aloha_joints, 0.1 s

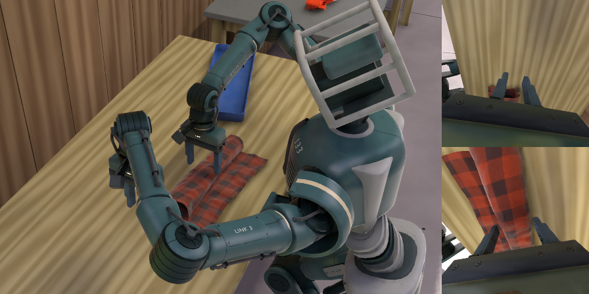R joints 120 16 -114 105 -63 70 -5, 388 -19 63, -2 0 -100, 99 -12 -2, 72. L joints 124 59 -104 108 111 -100 -49, 408 276 164, 0 1 -100, 99 -14 0, 30. Torso joints 247. Base. Camera -130 1099 1093, 30 -72 -62, -92 -40 2
[2.169, 1.025, -1.820, 1.887, 1.934, -1.738, -0.861, 0.28, 2.087, 0.274, -1.983, 1.825, -1.102, 1.229, -0.089, 0.66, 0.247, 0.000, 0.000, 0.000]

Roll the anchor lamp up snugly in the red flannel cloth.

[2.168, 1.025, -1.820, 1.887, 1.934, -1.738, -0.861, 0.28, 1.984, 0.274, -1.960, 1.676, -0.984, 1.326, -0.236, 0.66, 0.247, 0.000, 0.000, 0.000]
